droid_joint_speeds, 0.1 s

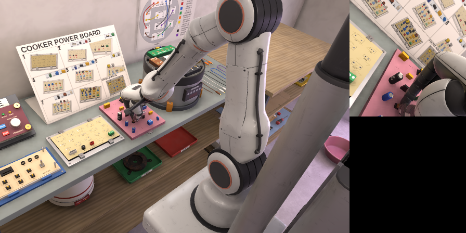R joints 7 11 137 -148 13 132, 557 -83 26, 4 -20 -98, 100 -5 5, 0, tips 20 60 175, 24 74 177, 9 61 97, -14 57 87, -30 57 78. Torso joints 471. Base. Camera -111 488 780, 49 -60 -64, -69 -71 15

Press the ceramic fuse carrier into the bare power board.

[0.02, -0.19, -0.01, 0.74, -0.19, -0.67, 1.00, -0.002, -0.040, 0.014, -0.004, 0.035, 0.014, 0.000, 0.001, -0.017, 0.001, 0.005, -0.013, -0.005, 0.003, -0.010, 0.000, 0.000, 0.000, 0.00]
